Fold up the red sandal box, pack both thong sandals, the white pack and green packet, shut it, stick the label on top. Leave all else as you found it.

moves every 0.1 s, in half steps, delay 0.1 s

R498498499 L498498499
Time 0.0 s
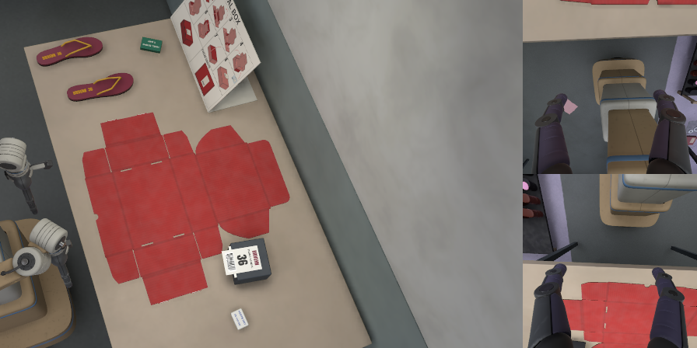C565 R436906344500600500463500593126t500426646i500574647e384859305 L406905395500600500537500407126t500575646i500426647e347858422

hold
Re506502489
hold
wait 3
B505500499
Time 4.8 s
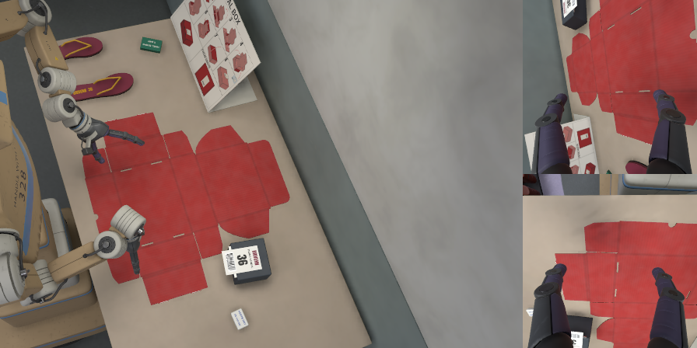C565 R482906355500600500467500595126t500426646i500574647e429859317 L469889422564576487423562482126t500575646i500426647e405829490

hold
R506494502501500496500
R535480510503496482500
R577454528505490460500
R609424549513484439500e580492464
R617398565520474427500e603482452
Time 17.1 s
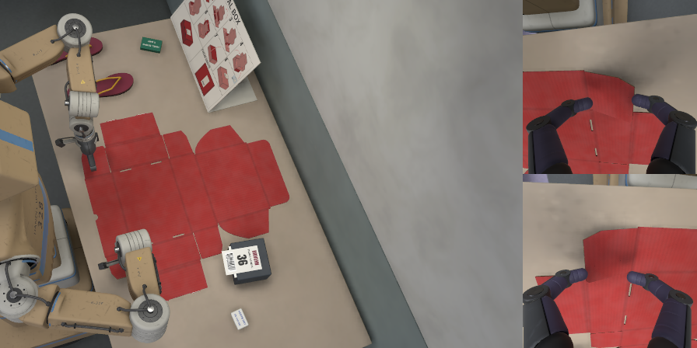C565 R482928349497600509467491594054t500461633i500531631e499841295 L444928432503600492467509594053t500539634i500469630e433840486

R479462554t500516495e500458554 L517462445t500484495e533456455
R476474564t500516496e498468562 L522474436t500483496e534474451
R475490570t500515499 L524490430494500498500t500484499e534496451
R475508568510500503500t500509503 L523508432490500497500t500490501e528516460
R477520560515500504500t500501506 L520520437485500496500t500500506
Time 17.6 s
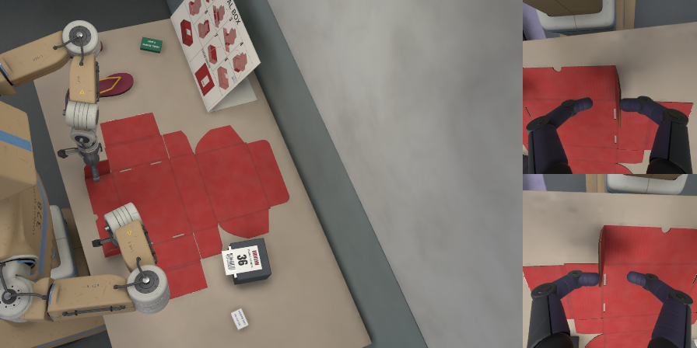C565 R476919363497600509467490594033t500481622i500531631e498830310 L449919418504600491467510594032t500518623i500469630e442829473

R478528556521500508500t500495506 L518530443479500492500t500508508
R475528553525500509500t500493505 L515530444476500489500t500507504
R477536546525500509500t500493504 L511536451474500489500t500508502
R482542536525500509500t500494502 L511540460475500491500t500507502
R489540526519500505500t500495501 L507540473481500493500t500506501
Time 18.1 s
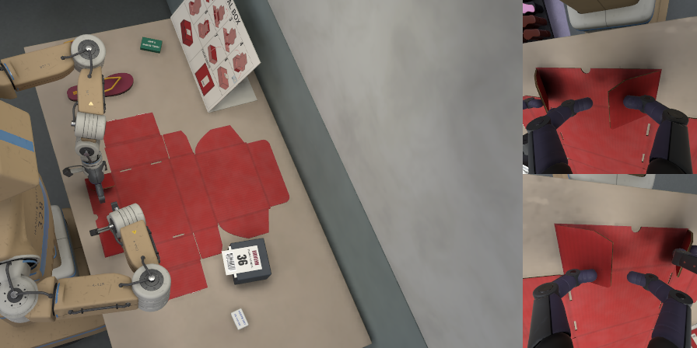C565 R471928378489596527468471590041t500473632i500531631e498841313 L454929403510596472468530590042t500528631i500469630e444841472

R493532517513500504500t500496500 L505534483487500494500t500504501
R496518507t500496500 L500518492t500503501
R499498498 L498498501t500501501
R503460480493500496500 L491460518508500502500
R510426463485500494500e506424502 L484426535515500504500e507418498
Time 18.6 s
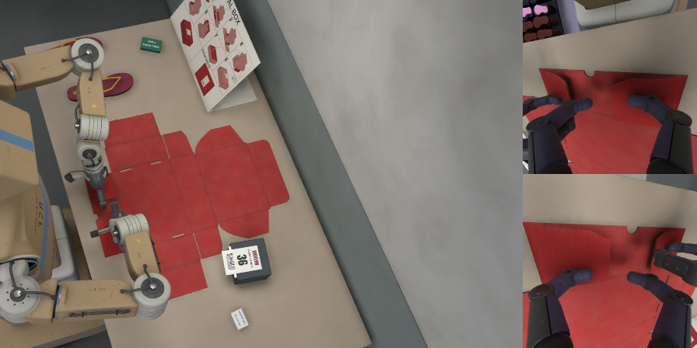C565 R470933380487593534469464588046t500468632i500531631e498850310 L455933400512593466469536588047t500532632i500469630e441850475

R517416447481500493500 L477416552521500508500
R522424436479500492500t500500499 L477422562521500508500t500499499
R529436433479500492500t500501499 L485436570519500505500t500499498
R537452442483500493500t500501499 L499452570515500504500
R552466469490500491500t500501499 L536466564513500499500
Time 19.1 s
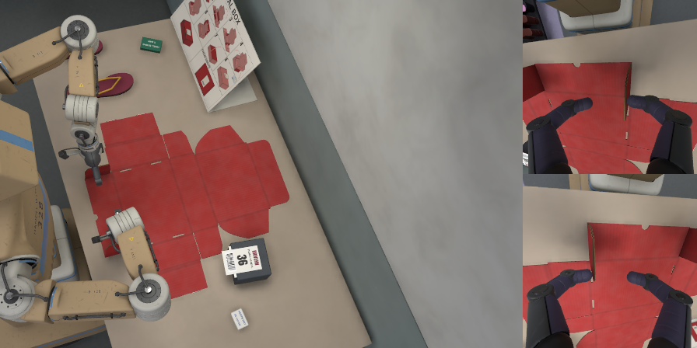C565 R477914365494598519467480592047t500468631i500531631e499831306 L451914416508598482468520592046t500532631i500469630e439829478

R563482497496500491500 L572482553512498495500
R571494507499500489500 L586494549510498494500e498490499
R573502506499500489500 L584502548508500494500
R576510502498500491500e501502504 L583508554507500491500
R577518498498500491500e501504502 L580516557
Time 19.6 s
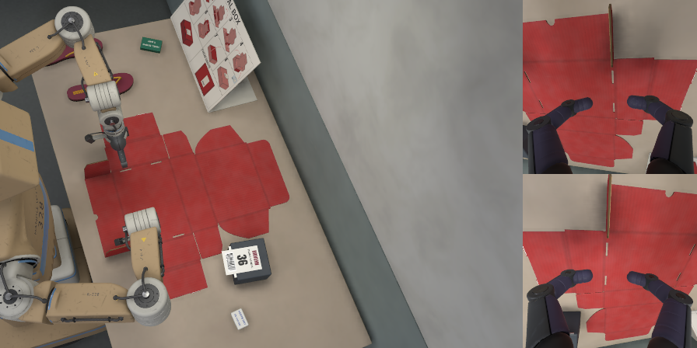C565 R496912364502599516466486593046t500469630i500531631e498827302 L471912431512599490468514594046t500532630i500469630e436825481

R580524497 L575524560504500495500
R583528494500502494500 L574530562505500495500
R585530494 L576530563
R583532492500500494500 L574532562504500495500
R583530494500500494500 L574532564504500493500
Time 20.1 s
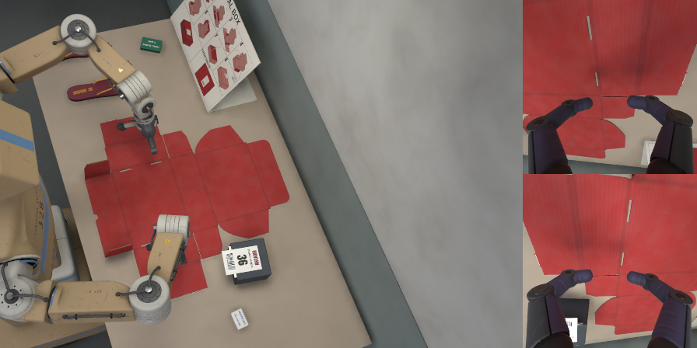C565 R519920363506599515466488593046t500469630i500531631e499831304 L492920448514599492468512594046t500532630i500469630e438830479

R583532494500500494500 L572532561
R580530495502500494500 L571530559504498495500
R574526495502502494500 L566528555505498495500
R545516496 L542516535
R515504498 L516502509503500497500
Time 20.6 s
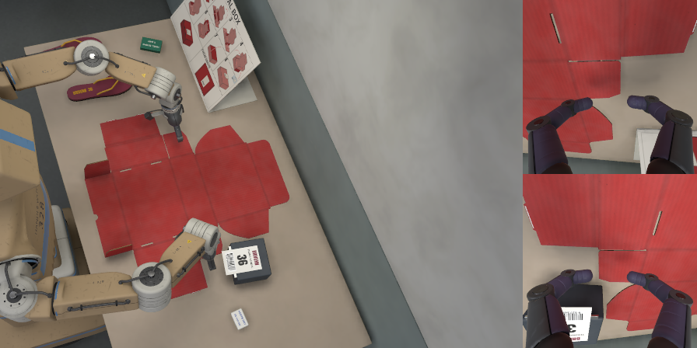C565 R541929362510598515465489593046t500469630i500531631e499838313 L512928465517598495468510594046t500532630i500469630e446839468

hold
L494498498
hold
hold
R494498500 L494498498
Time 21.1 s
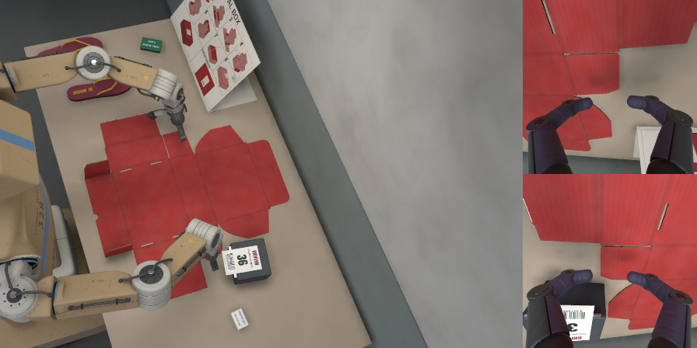C565 R542929362511598515465489593046t500469630i500531631e498839314 L513929465518598496468510594046t500532630i500469630e447841465

R492496500 L492498500
hold
hold
hold
R496528501 L495528495
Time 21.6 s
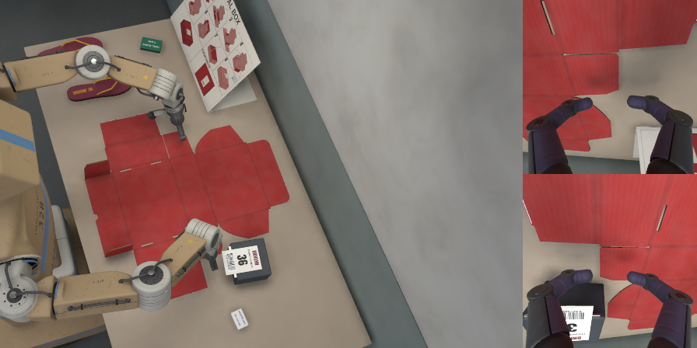C565 R541929362511598515466489593046t500469630i500531631e498839314 L513929465518598496468510594046t500532630i500469630e447841465

R493556504 L494556490
R494554507 L496552491
R495538505 L498536491
R492516508 L496516491
R490504512 L497502487
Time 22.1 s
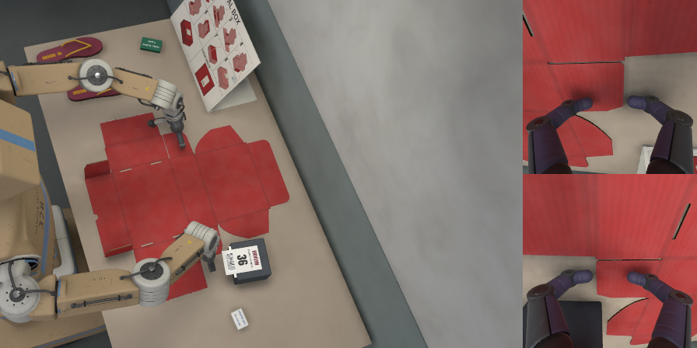C565 R541940363511598515466489593046t500469629i500531631e498846317 L513940464518598496468510594046t500532630i500469630e448849460

R490504514500498500500 L500502484
R490502514 L500500484
R490494512 L497492487
R493484511t500502502 L497482487t500497501
R493474511502500499500t500504501 L497472489499500498500
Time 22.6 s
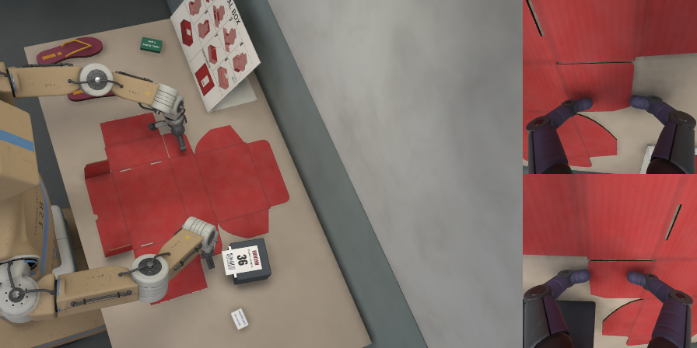C565 R540939366511598514465490593050t500464631i500531631e497846320 L514939461518598497468509594050t500536631i500469630e449850458

R491466510503500497500t500506500 L497466489499500496500t500494499
R489460511503500497500t500508499 L496462484500500494500t500492498
R489456518504500495500t500509498 L500456479500502494500
R487454525504500495500t500510497 L502452471499502496500t500490497
R484452535504498495500t500512496 L506452462499500496500t500489497
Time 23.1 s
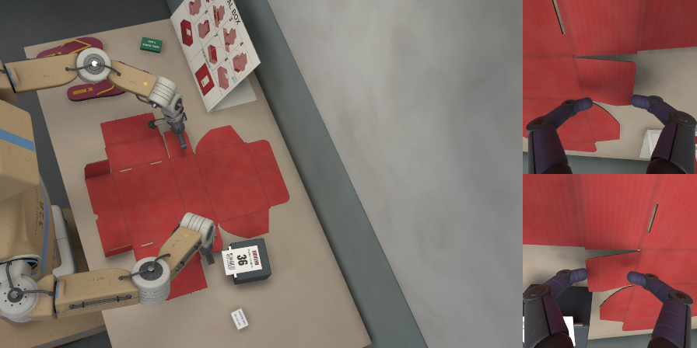C565 R539930368515598515465491593053t500462633i500531631e498841317 L515930459522598498468509594051t500537632i500469630e448843464

R479454546505498495500t500513496 L509456451500500494500t500488497
R476460556505498495500t500515496 L512464441500502494500t500487497
R472476565505498495500 L516478434500502494500t500487497e513486462
R470490571507498496500t500514498 L518492428498502493500t500488498
R469512568511498497500 L516510428494502490500
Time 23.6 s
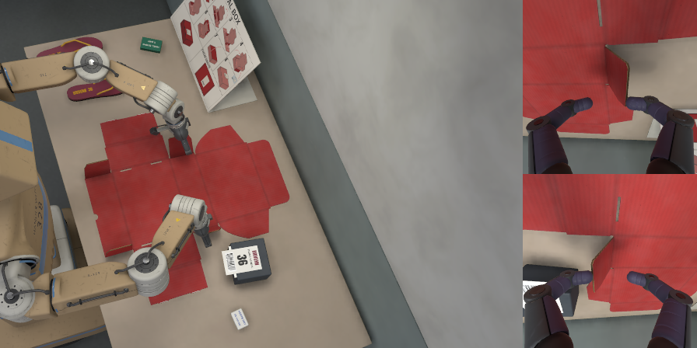C565 R535918379521596517464492593041t500473625i500531631e497834321 L519919447527596500469508595040t500526625i500469630e449835460

R471526560518496497500t500501505 L516524434489502487500
R472536555524494496500t500494508e505532495 L515534440484506483500t500504506
R477530554528492497500t500495504 L515530444481508480500t500506504
R477534546527492501500t500494503 L509534453478508483500t500507503
R482540536524492504500t500494502 L509540461478508488500t500507502
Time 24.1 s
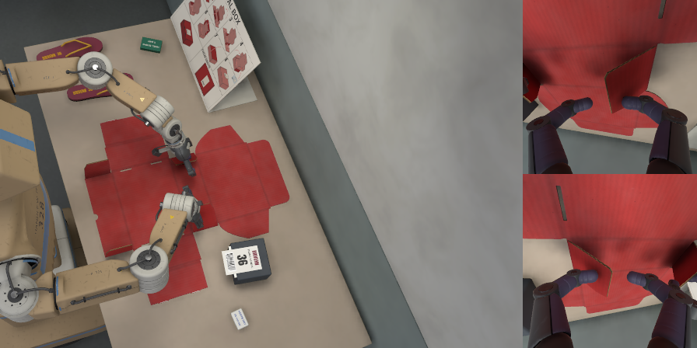C565 R529926396522591534459476588040t500475630i500531631e496840324 L524926431539591488475523594040t500526629i500469630e449841459

R487540525519494505500t500495501 L507540473483506493500t500506502
R492532514512496503500t500496501 L503532482489504495500t500505502
R494518507506498502500 L498518491
R496498499t500498501 L496496501
R503460480494502498500t500498501 L491458518506498502500
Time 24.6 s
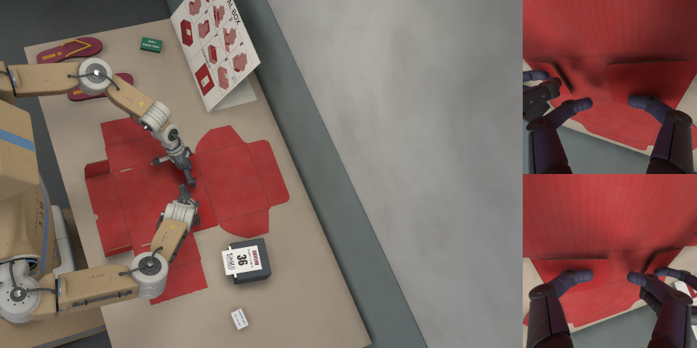C565 R527934401517587546457465583046t500469632i500531631e496849322 L526934425543587476481534592047t500533632i500469630e448850460

R516422459485506494500 L485422539515494506500
R520412441479508492500 L476412558519492507500
R521420431479508494500t500501499 L469420566521492508500t500498498
R517438424482506497500t500501498e501446473 L457438571516494511500e484444527
R509454415485504502500t500501498e502456463 L442456567511496511500e478452535
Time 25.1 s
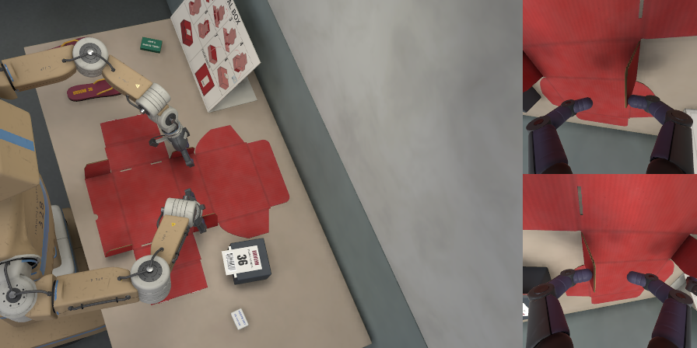C565 R532916388524592532460479589047t500468632i500531631e498836317 L521916439539591491474520594047t500532631i500469630e446836466

R492472415487504509500e502470457 L421474553506496514500
R475486416488502513500 L401488541502498517500
R469502417490502514500 L398502538499500518500
R472510415490502514500 L403510542497500518500
R474524412490500512500 L410524548498498516500
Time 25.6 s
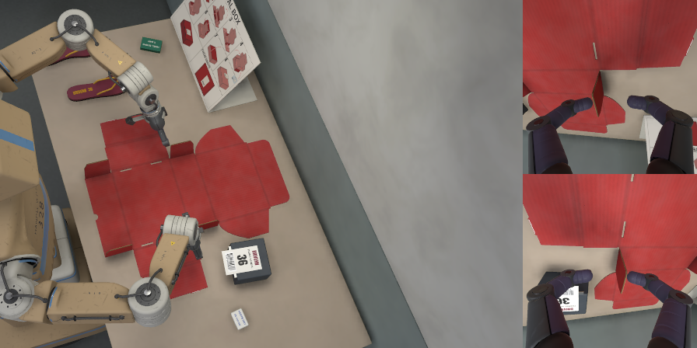C565 R528913365517596522464485592046t500468630i500531631e498829303 L498912452527596494470514594046t500532630i500469630e436828481

R476534406490500512500 L414536555498498516500
R479542405492500512500 L419542561500500515500
R480546405493500511500 L423544562501500513500
R480548405493500511500 L423548562498500514500e458516532
R483544412493500509500 L430544557499500512500e461516527
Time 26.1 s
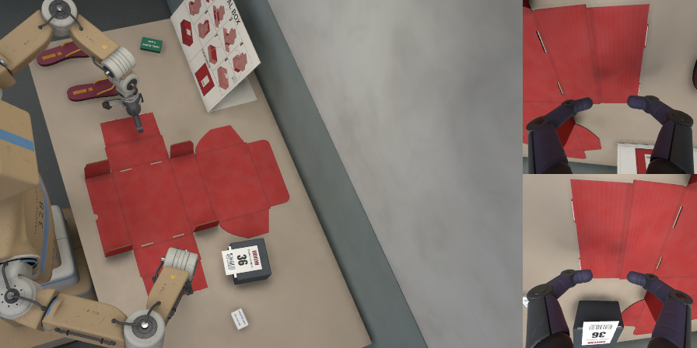C565 R522924339506599515465488593046t500468630i500531631e496833285 L476924468515599493468511594046t500532630i500469630e423833495

R488526445496500505500 L457526534
R495506480 L482508512
L496498501499500502500
hold
hold
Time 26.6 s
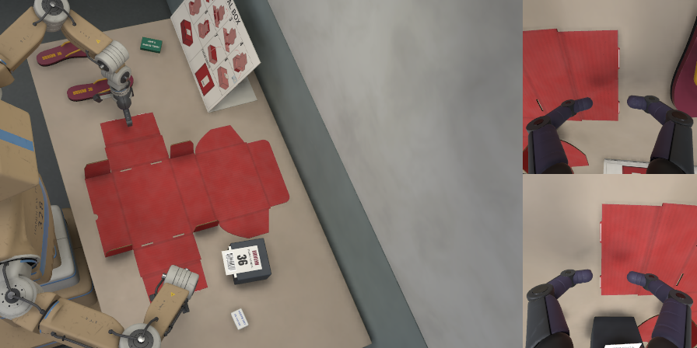C565 R520929329503599513466489593046t500468630i500531631e494836278 L468929474510599492467511594046t500532630i500469630e417835499

hold
hold
L500498500
R500496500 L502496501
hold
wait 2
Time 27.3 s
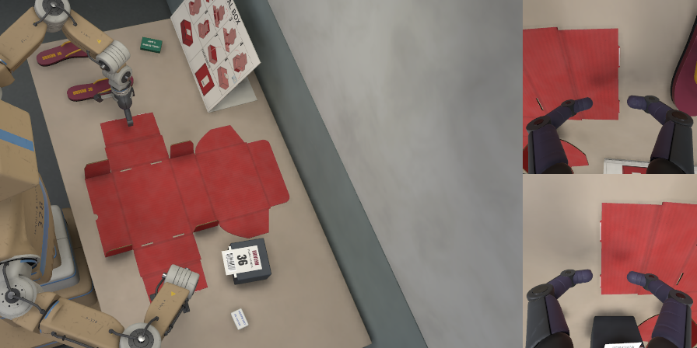C565 R521929329503599513466489593046t500468630i500531631e494836278 L469928474510599492467511594046t500532630i500469630e417835499

R495528503 L499528496
R496556507e510530524 L502556494
R496554507e508526523 L502554494
R496538505 L500538494
R494518507 L501518490
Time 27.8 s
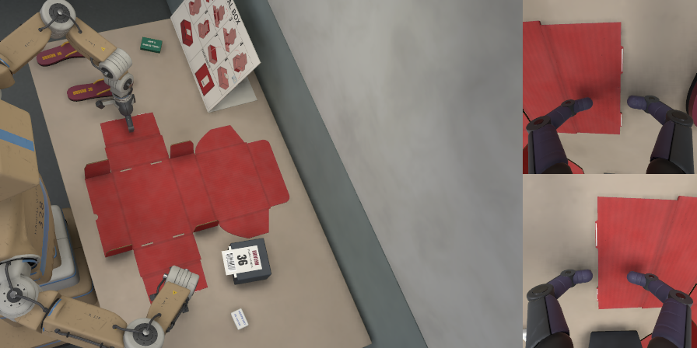C565 R520939331502599512466489593046t500468630i500531631e495841281 L469939473510599492467510594046t500532630i500469630e419840498

R493504511 L504504487
R492500514 L504500485
R492498514 L504498487
R493490509 L501488490
R495478505 L500478492t500499501
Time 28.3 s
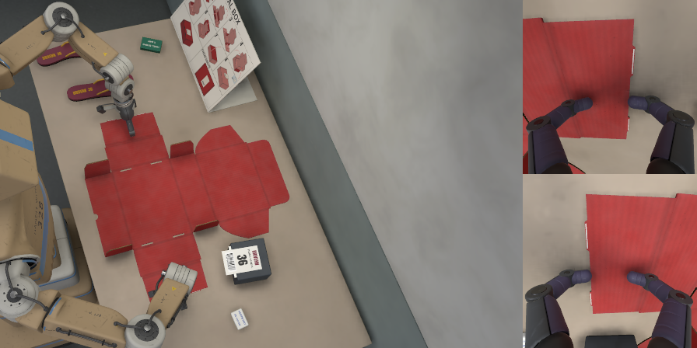C565 R519940333503599512466490593048t500467630i500531631e496842283 L470940471510599493467510594047t500533630i500469630e422842496

R494468507t500503500 L500468492
R493462509500500500500 L501460490t500496499
R494456515t500504499 L502456484
R490452520t500506499 L506452477t500494498
R487448532t500507498 L511450468t500493498
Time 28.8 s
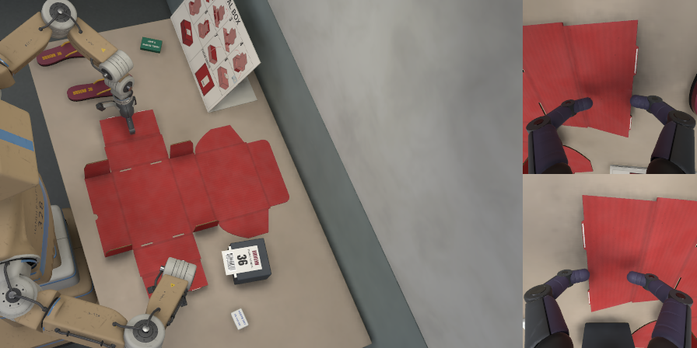C565 R518930336503599511466490594051t500463632i500531631e496837283 L471930468510599493467510594051t500537632i500469630e421837496

R484448541t500509498 L514450458t500491497
R482456551t500510497 L516454448
R477466560t500511497 L519464439t500489498e536476468
R475480568 L521480433t500490498
R473496569506500502500t500508500 L521496431496500499500t500492500
